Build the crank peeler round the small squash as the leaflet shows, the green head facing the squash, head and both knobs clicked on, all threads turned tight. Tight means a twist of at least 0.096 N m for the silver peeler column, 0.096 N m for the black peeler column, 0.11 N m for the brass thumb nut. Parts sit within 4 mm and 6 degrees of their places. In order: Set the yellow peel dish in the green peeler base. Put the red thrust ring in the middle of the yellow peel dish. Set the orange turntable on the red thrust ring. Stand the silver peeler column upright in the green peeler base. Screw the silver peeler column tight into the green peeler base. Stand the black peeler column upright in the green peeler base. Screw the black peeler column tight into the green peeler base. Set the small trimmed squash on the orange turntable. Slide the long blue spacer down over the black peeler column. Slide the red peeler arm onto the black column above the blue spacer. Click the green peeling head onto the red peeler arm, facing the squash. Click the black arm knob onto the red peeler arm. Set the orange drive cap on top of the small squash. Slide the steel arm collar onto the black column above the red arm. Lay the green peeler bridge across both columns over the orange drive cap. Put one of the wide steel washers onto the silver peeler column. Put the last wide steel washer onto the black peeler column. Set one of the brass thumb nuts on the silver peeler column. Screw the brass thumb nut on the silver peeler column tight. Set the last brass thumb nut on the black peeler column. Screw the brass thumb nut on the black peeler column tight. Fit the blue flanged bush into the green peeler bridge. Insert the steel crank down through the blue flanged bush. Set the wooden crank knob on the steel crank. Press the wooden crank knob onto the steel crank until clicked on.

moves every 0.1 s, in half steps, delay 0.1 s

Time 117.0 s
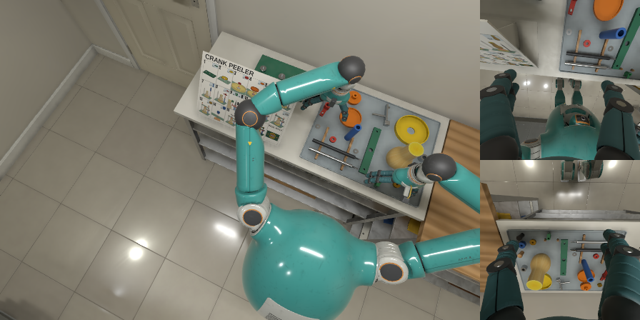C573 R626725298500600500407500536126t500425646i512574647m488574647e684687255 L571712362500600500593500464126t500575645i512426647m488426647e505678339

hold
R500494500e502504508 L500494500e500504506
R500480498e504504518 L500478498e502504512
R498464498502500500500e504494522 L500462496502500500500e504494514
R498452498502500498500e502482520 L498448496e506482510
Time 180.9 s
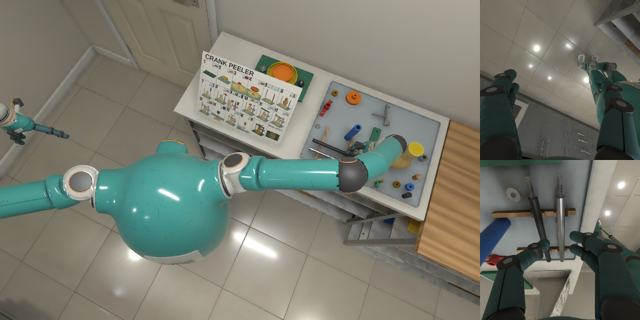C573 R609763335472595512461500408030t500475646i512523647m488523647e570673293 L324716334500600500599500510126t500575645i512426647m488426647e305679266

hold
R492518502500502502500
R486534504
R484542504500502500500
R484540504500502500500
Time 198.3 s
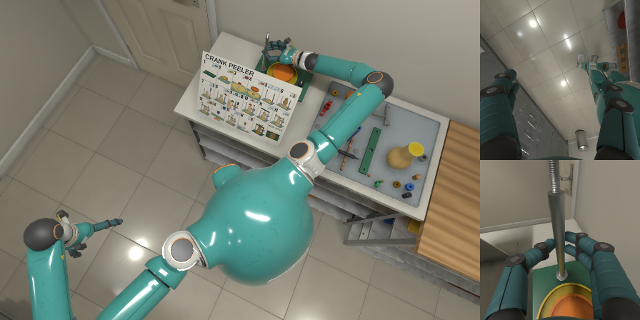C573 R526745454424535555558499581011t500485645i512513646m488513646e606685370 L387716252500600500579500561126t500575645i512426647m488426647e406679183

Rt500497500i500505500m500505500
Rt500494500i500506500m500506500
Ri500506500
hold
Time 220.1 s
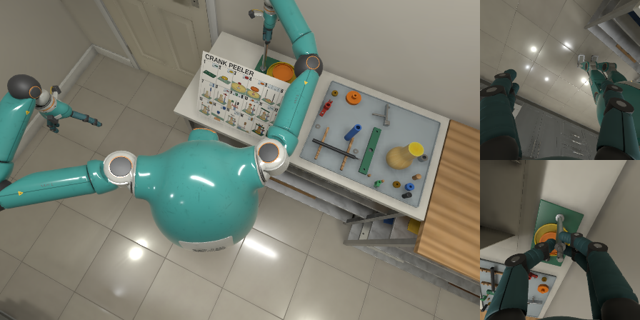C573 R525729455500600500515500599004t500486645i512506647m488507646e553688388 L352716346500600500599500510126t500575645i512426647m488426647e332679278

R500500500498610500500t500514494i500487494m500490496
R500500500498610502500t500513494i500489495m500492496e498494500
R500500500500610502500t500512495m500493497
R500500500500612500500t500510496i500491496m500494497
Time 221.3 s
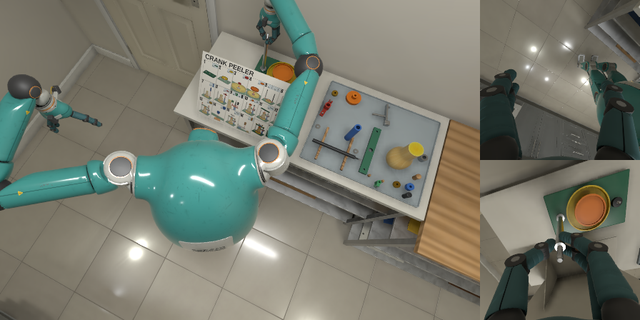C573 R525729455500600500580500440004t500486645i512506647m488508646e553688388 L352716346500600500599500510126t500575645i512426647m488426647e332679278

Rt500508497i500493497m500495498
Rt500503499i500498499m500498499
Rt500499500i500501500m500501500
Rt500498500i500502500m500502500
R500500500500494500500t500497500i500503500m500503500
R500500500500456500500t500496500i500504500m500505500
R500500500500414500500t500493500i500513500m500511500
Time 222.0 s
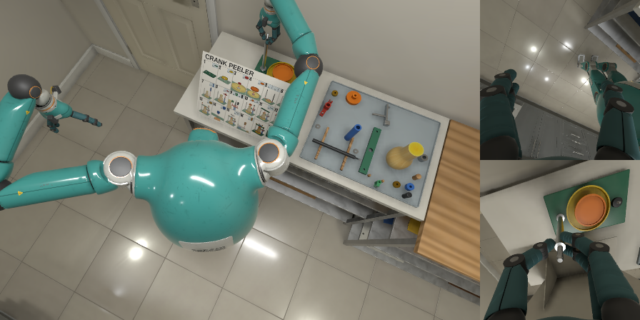C573 R525729455500600500581500442009t500483646i512508647m488510646e553688388 L352716346500600500599500510126t500575645i512426647m488426647e332679278

R500500500500394500500t500496500i500513499m500510500
R500500500500388500500t500499499i500508499m500506500e500496500
R500500500502388500500t500501500i500502500
R500498500502388500500
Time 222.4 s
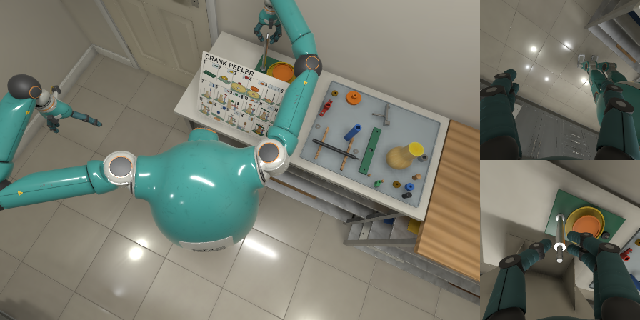C573 R525730455500600499598500521024t500479645i512520646m488520646e553688388 L352716346500600500599500510126t500575645i512426647m488426647e332679278

R500498500500390500500
R500502500500390500500
R500502500502388500500e502496498
R500500500502388500500
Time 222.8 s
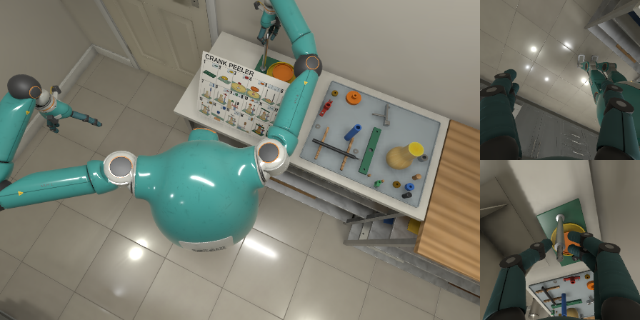C573 R525729455500600499559500581023t500479646i512520647m488520646e553689389 L352716346500600500599500510126t500575645i512426647m488426647e332679278

R500496500502388500500
R500502500500388498500
R500500500500388498500
R500500500500388500500e502496500
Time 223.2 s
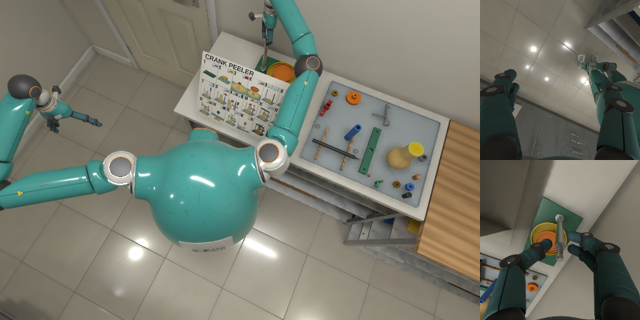C573 R525729455500600500480500598023t500479646i512520647m488520646e553689388 L352716346500600499599500510126t500575645i512426647m488426647e332679278

R500500500502390500500
R500498500502390500500
R500498500500388500500
R500502500500390500500
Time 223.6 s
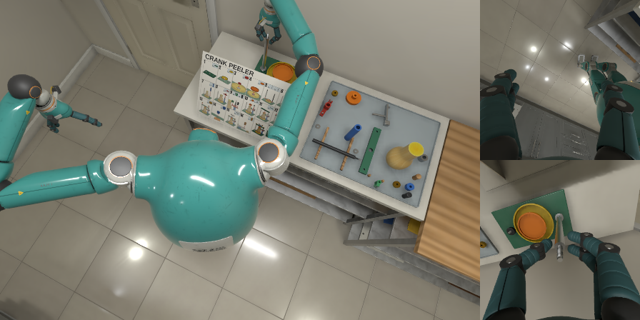C573 R525729455500600501414500551023t500479646i512520647m488520646e554689388 L352716346500600500599500510126t500575645i512426647m488426647e332679278

R500502500502388500500e502498498
R500500500502388498500
R500498500502390498500
R500502500500390500500
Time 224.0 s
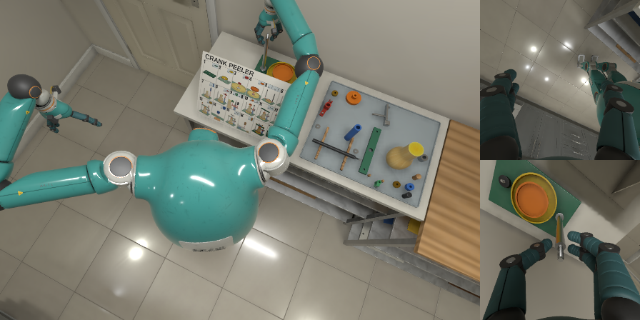C573 R525729455500600501408500460023t500479646i512520647m488520646e553689388 L352716346500600500599500510126t500575645i512426647m488426647e332679278

R500500500500390500500
R500500500500388500500e500496500
R500500500502388500500
R500498500502396500500
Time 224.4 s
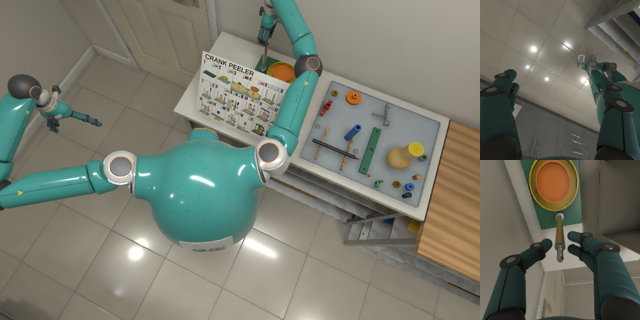C573 R525730455499600500458499409023t500479646i512520647m488520646e553689388 L352716346500600500599500510126t500575645i512426647m488426647e332679278

R500498500502436500500
hold
R500502500500496500500
R500500500
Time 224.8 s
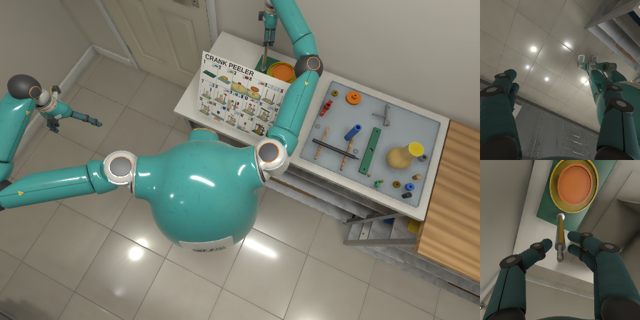C573 R525729455499600500506500400023t500479646i512520647m488520646e554689388 L352716346500600500599500510126t500575645i512426647m488426647e332679278

hold
Rt500505500i500495500m500496500
hold
Rt500506500i500495500m500496500
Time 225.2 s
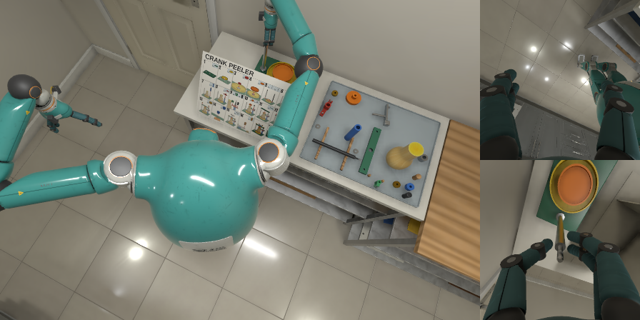C573 R525729455499600500506500400019t500481646i512518647m488518646e554689388 L352716346500600500599500510126t500575645i512426647m488426647e332679278

Rt500506500i500494500m500496500
Rt500506500i500495500m500496500
Rt500500499i500494499m500496500
Rt500499499i500494500m500495500
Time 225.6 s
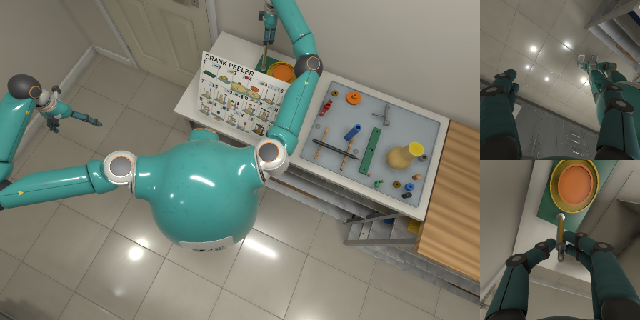C573 R525729455499600500506500400010t500486646i512512647m488513646e554689388 L352716346500600500599500510126t500575645i512426647m488426647e332679278

Ri500499500
Rm500495500
Rm500495500
Ri500498500m500499500
Rt500507498i500494498m500497498
Rt500512495i500490496m500493496
Rt500514494i500489495m500491495
R500500500500508500500t500510496i500492497m500493497
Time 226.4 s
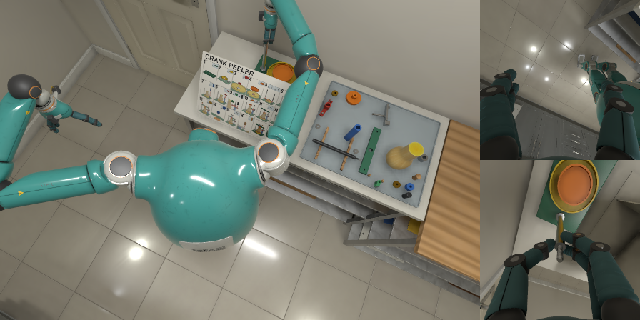C573 R525729455499600500506500400006t500485645i512509647m488509646e554689388 L352716346500600500599500510126t500575645i512426647m488426647e332679278

R500498500500546500500t500510496i500491496m500493497
R500498500498588500500e498494498
R500498500498608500500
R500498500500612500500
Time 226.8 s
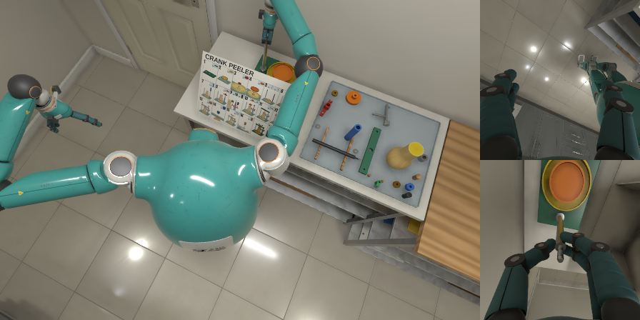C573 R525730455499600500473500404005t500486645i512508646m488508646e553689388 L352716346500600500599500510126t500575645i512426647m488426647e332679278

R500500498500610500500t500510496m500493497
R500500498498610500500t500512495i500490496m500492497
R500498500498610500500t500513494i500489495m500491496e498494500
R500498500500612500500t500514494m500490496
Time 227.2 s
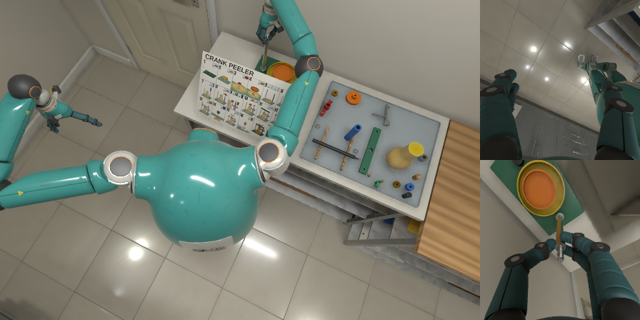C573 R525730455500600500411500455005t500486645i512508646m488508646e554689388 L352716346500600500599500510126t500575645i512426647m488426647e332679278

R500498500500612500500
R500498500500610502500i500489495m500491496
R498500500498612502500t500512495i500490496m500492497
R498500500498612500500t500511495i500491496m500493497e496494500
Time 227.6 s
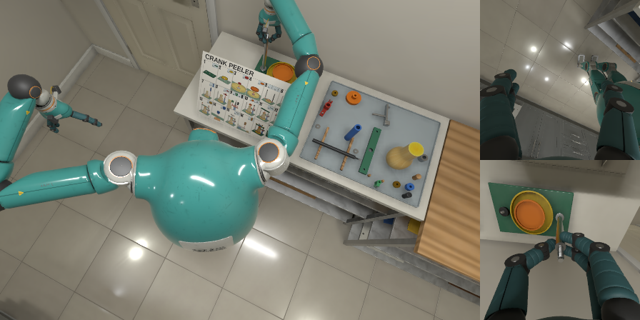C573 R525730455500600501407500536004t500486645i512508646m488507646e554689388 L352716346500600500599500510126t500575645i512426647m488426647e332679278

R500498500500610500500t500512495i500490496m500492497
R500498500500610500500t500511495i500491496m500493497
R500500500498612500500t500510496i500492497m500495498
R500500500498612500500
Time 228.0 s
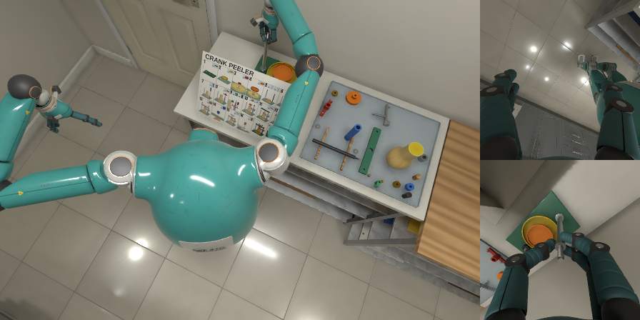C573 R525730455501600500463500593004t500486645i512508646m488507646e554689388 L352716346500600500599500510126t500575645i512426647m488426647e332679278

R500500500500612500500t500511495i500491496m500493497e498496498
R500500502500610500500t500513494i500490495m500492496
R500500502500612502500t500511495i500491496m500493497
R500500500500612502500t500513495i500490496m500492497
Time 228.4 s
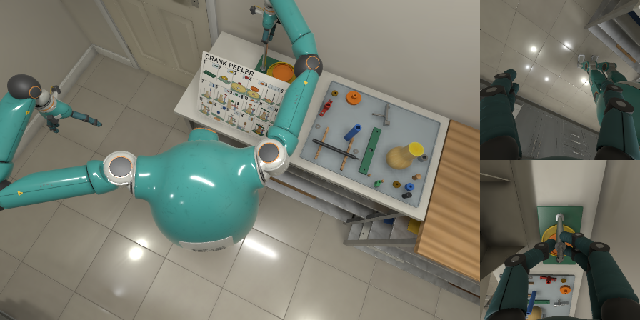C573 R525730455501600500544500590004t500486645i512508646m488507646e553688388 L352716346500600500599500510126t500575645i512426647m488426647e332679278

R500498500500612500500t500514493i500489495m500492496e502496500
R500500502498612500500t500514494m500491496
R500500502498612500500
R500498500500610500500
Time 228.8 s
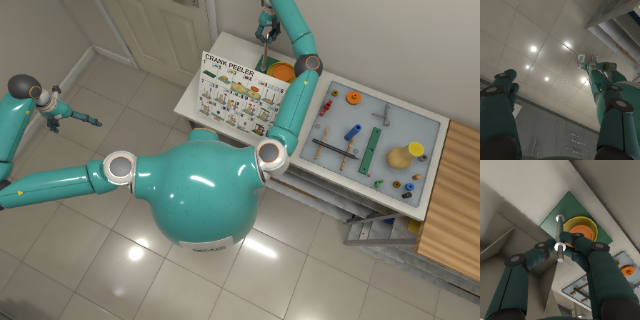C573 R525730455500600500596500527004t500486645i512507646m488507646e553688388 L352716346500600499599500510126t500575645i512426647m488426647e332679278

R500500500500612500500e504494498
R502500500500604502500
R502498500500564500500
R500498500500524500500t500510496i500492497m500495498
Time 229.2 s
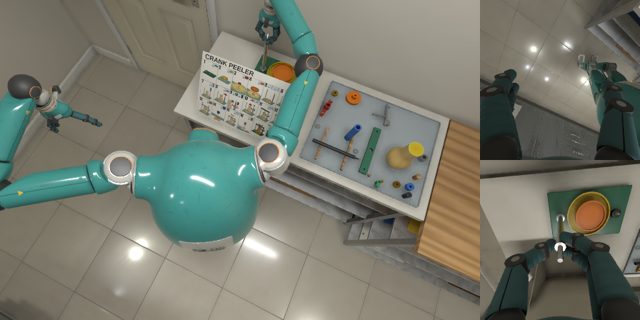C573 R525730455500600500586500449004t500486645i512507646m488507646e554688388 L352716346500600500599500510126t500575645i512426647m488426647e332679278

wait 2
Rt500507497i500494497m500496498
Rt500503499i500498499m500499499
Rt500499500i500501500m500501500
R502500500500494500500t500498500i500502500m500502500
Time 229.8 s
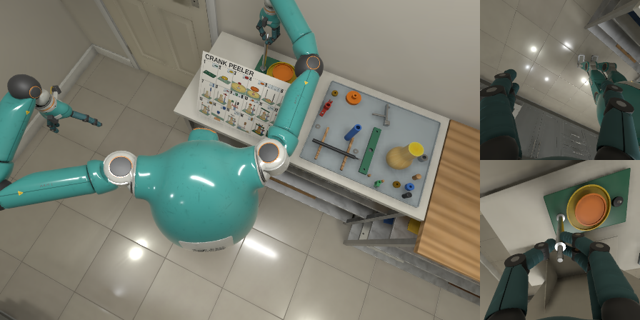C573 R525730455500600500580500440005t500486645i512508647m488508646e554688388 L352716346500600500599500510126t500575645i512426647m488426647e332679278

R502500500500456500500t500497500i500503500m500503500
R500500500500412500500t500496500i500504500m500505500
R500500500500394500500t500493500i500510500m500511500
R500500500500390500500t500495500m500509501
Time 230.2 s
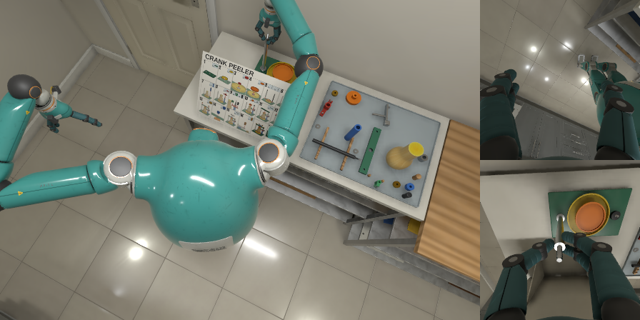C573 R525730455500600500598500480013t500482646i512512647m488512646e553689388 L352716346500600500599500510126t500575645i512426647m488426647e332679278

R500500500502390500500t500499500e500494500
R500500500502388500500
R500498500502388498500i500501500
R500502500500390498500
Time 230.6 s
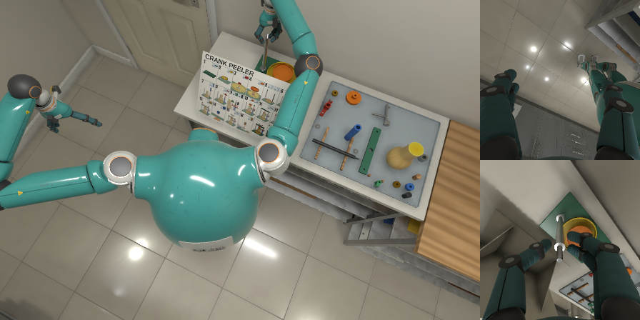C573 R525729455500600500587500550024t500479646i512519647m488519647e553688388 L352716346500600500599500510126t500575645i512426647m488426647e332679278

R500500500500388500500
R500500500500390500500e504496498
R500500500502388500500
R500498500502388500500
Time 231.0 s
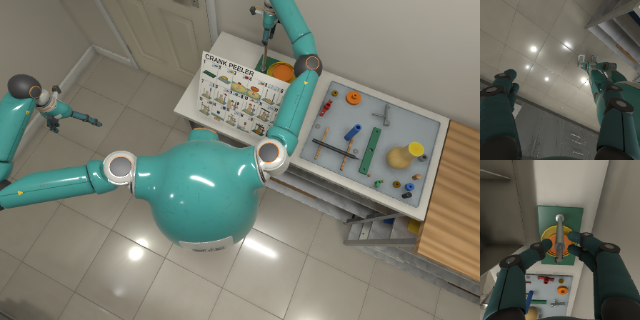C573 R525730455501600500521500598023t500479645i512520647m488519647e553688388 L352716346500600500599500510126t500575645i512426647m488426647e332679278

R500498500502388500500
R500502500500390500500
R500502500500388500500e498496500
R500498500500388498500
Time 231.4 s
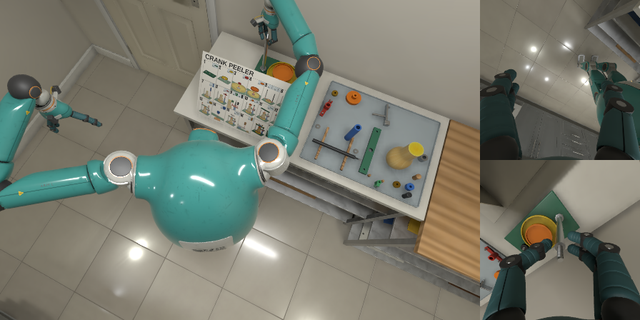C573 R525730455500600500442500582023t500479645i512520647m488519647e554689388 L352716346500600500599500510126t500575645i512426647m488426647e332679278

R500498500502390498500
R498502500502390500500
R500500500500388500500
R502498500500388500500
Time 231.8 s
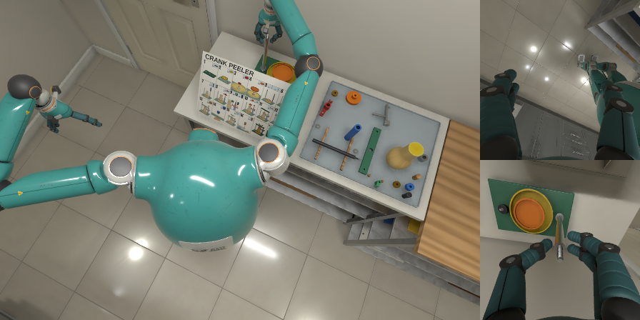C573 R525730455500600501401500512023t500479645i512520647m488519647e554689388 L352716346500600499599500510126t500575645i512426647m488426647e332679278

R500500500500390500500e500496498
R500500500502390500500
R500500500502390500500
R500500500502390500500
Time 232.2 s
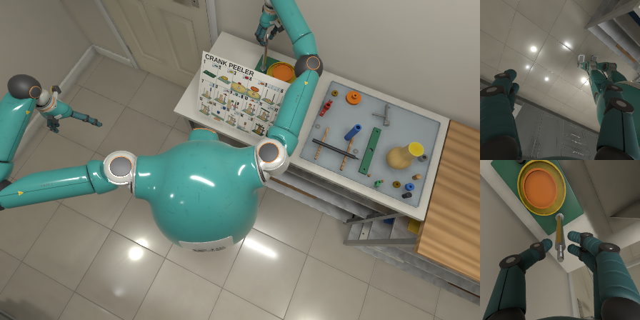C573 R525730455500600500425500434023t500479645i512520647m488519647e554689388 L352716346500600500599500510126t500575645i512426647m488426647e332679278

R500500500502388498500
R500500500502396498500e498494500
R498500500500434500500
R500498500
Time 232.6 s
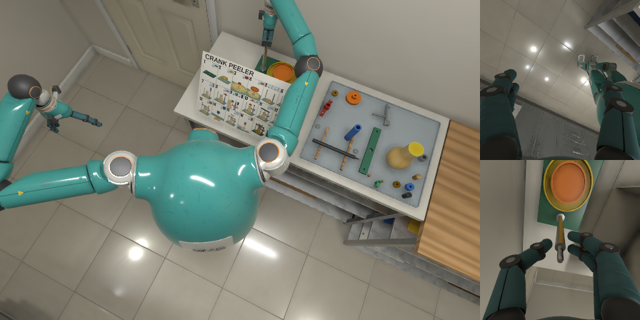C573 R525730455500600500496500400023t500479645i512520647m488519647e554689388 L352716346500600500599500510126t500575645i512426647m488426647e332679278

hold
R500500500500500500500
Rt500504500i500495500m500495500
Rt500505500
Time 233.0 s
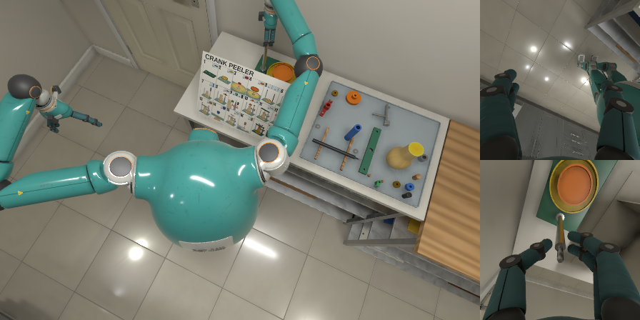C573 R525730455500600500506500400023t500479645i512520647m488519647e553689388 L352716346500600500599500510126t500575645i512426647m488426647e332679278

Rt500505500i500495500m500494500
Rt500505500i500494500m500494500
Rt500505500i500495500m500494500
Rt500500499i500494500m500494500
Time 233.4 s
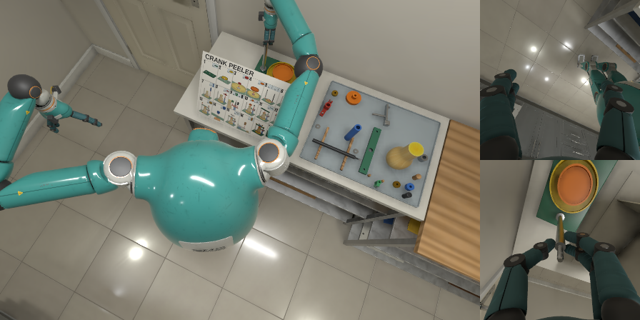C573 R525730455499600500506500400011t500485646i512513647m488513647e553689388 L352716346500600500599500510126t500575645i512426647m488426647e332679278

Rt500499500i500494500m500494500
Ri500497500m500499500
Rt500508498i500497498m500496498
Rt500515494i500493496m500493496
R500500500500508500500t500518493i500490495m500489495
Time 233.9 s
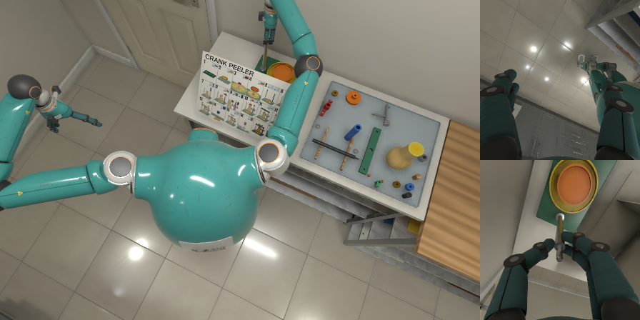C573 R525730455500600500506500400008t500484646i512509647m488509647e553689388 L352716346500600500599500510126t500575645i512426647m488426647e332679278

R500500500500546500500t500516493
R502500498500588500500i500489495
R502500498498608500500
R500500498498610500500
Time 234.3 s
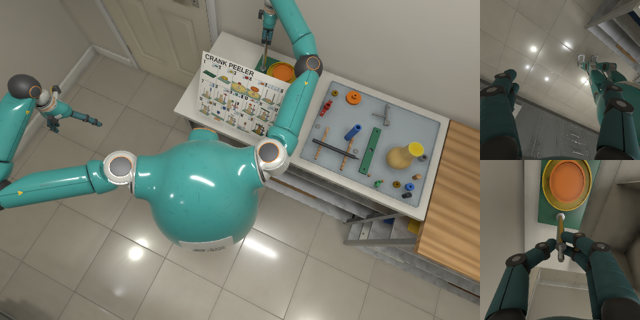C573 R525730455500600501463500407004t500487645i512509646m488507646e553689388 L352716346500600500599500510126t500575645i512426647m488426647e332679278

R500500498498610500500e502494498
R500500498500610500500
R500500498500612500500
R498500498498610502500
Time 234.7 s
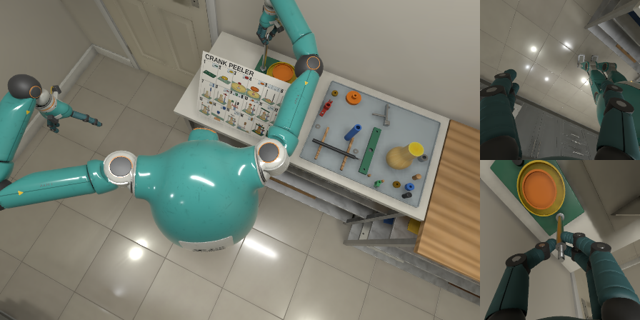C573 R525730455500600501411500455004t500487645i512509646m488507646e554689388 L352716346500600500599500510126t500575645i512426647m488426647e332679278

R498500498498610502500
R498500500498610500500
R498500500500612500500e498494500
R498500500500612500500
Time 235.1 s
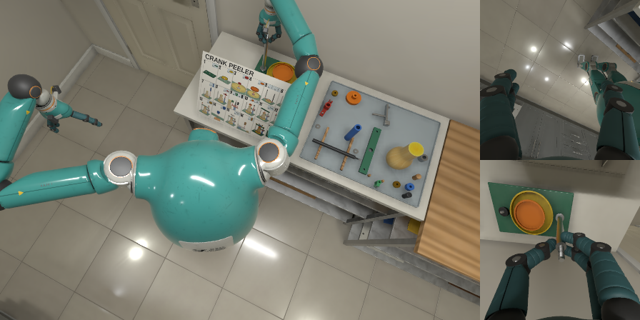C573 R525730455500600500406500535004t500487645i512509646m488507646e553689388 L352716346500600500599500510126t500575645i512426647m488426647e332679278

R498500500500612500500
R498500500500610502500
R498500502500612502500
R498500502498612500500e498494500
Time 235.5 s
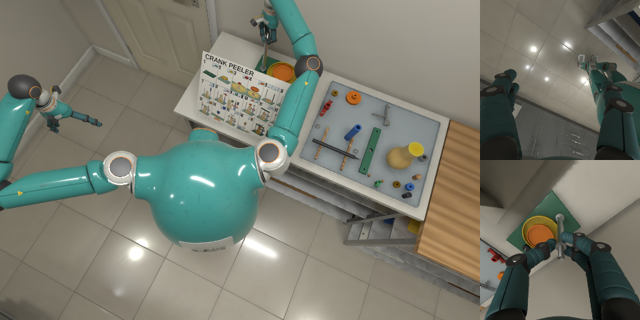C573 R525730455500600500463500593004t500487645i512509646m488507646e554689388 L352716346500600500599500510126t500575645i512426647m488426647e332679278

R498500502498610500500
R500500502500612500500
R500500502500612500500
R500500502500612500500
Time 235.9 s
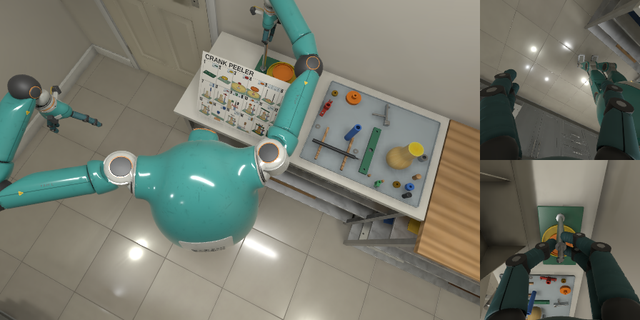C573 R525730455501600500544500590004t500487645i512509646m488507646e553689388 L352716346500600500599500510126t500575645i512426647m488426647e332679278

R500500502500610500500e498496498
R502500502500612500500
R502500502500612502500
R502500502500612502500
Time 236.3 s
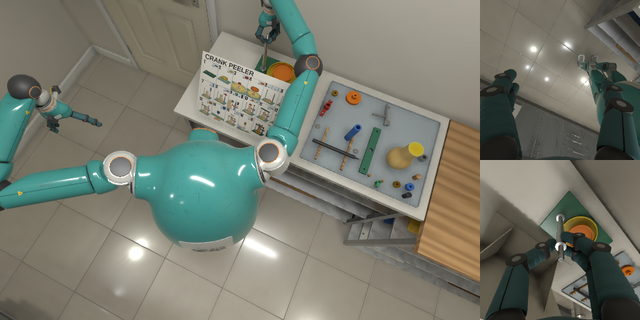C573 R525730455500600500596500527004t500487645i512509646m488507646e553688388 L352716346500600500599500510126t500575645i512426647m488426647e332679278

R502500502498612500500e500496500
R502500502498602500500
R502500500500564500500
R502500500500524500500
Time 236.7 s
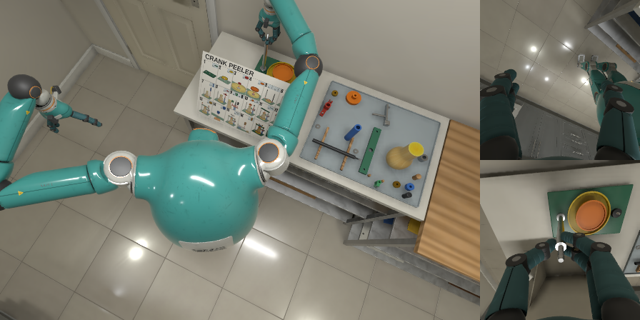C573 R525730455500600499586500449004t500487645i512509646m488507646e553688388 L352716346500600499599500510126t500575645i512426647m488426647e332679278

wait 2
Rt500511495i500492496m500494497
Rt500504499i500497499m500498499
Rt500499500i500501500m500501500
R502500500500494500500t500498500i500502500m500502500
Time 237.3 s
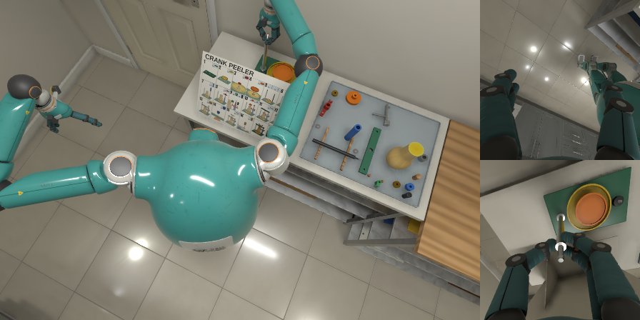C573 R525730455500600499580500440005t500487645i512509646m488507646e553688388 L352716346500600500599500510126t500575645i512426647m488426647e332679278

R502500500500456500500t500497500i500503500m500503500
R502500500502416500500t500496500i500504500m500505500
R500500500502396500500t500493499i500508500m500512500
R500500500500394500500t500495499m500512500e498496500
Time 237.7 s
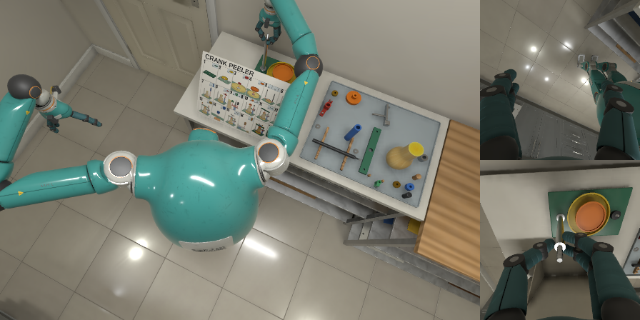C573 R525730455500600500595500468011t500483646i512512646m488510646e554689388 L352716346500600500599500510126t500575645i512426647m488426647e332679278

R498500500500394500500t500498500m500507500
R500500500502394500500
R500500500502392500500
R500500500502394498500m500499500
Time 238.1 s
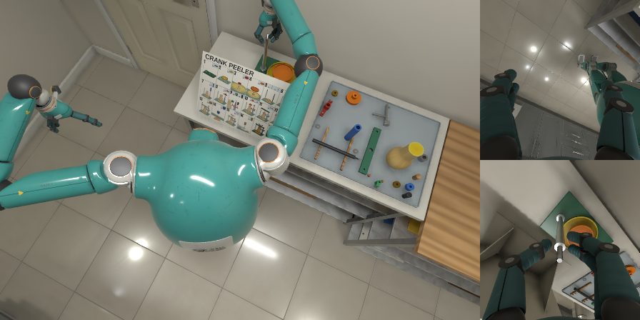C573 R525730455500600500589500546024t500479645i512519646m488520646e553689388 L352716346500600500599500510126t500575645i512426647m488426647e332679278

R498500500502392500500e498494498
R500500500500392500500
R500498500500392500500
R500506500500394498500
